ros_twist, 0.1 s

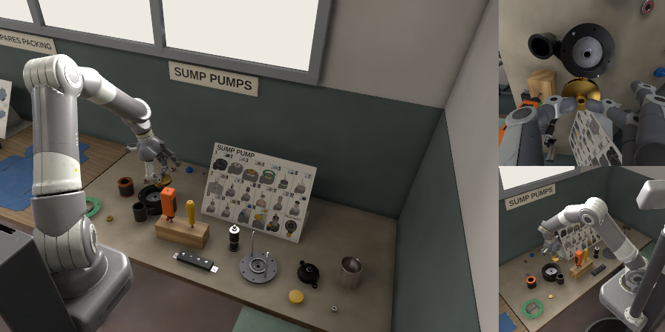R 593 115 172, 4 -24 -97, 98 19 0, 12, tips 0 -20 159, 30 94 176, 0 16 160, -30 95 177. Base. Camera -296 -571 1029, 76 28 -59, 37 -93 4

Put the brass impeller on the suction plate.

twist: {linear: {x: 0.006, y: 0.137, z: -0.194}, angular: {x: 0.00, y: 0.00, z: 0.00}}
gripper: {position: 0.000}
thumb: {thumb_x: 0.000, thumb_y: 0.000, thumb_z: 0.000}
index: {index_x: 0.000, index_y: 0.000, index_z: 0.000}
middle: {middle_x: 0.000, middle_y: 0.000, middle_z: 0.000}
ring: {ring_x: 0.000, ring_y: 0.000, ring_z: 0.000}
cmd_vel: {linear: {x: 0.000, y: 0.000}, angular: {z: 0.00}}
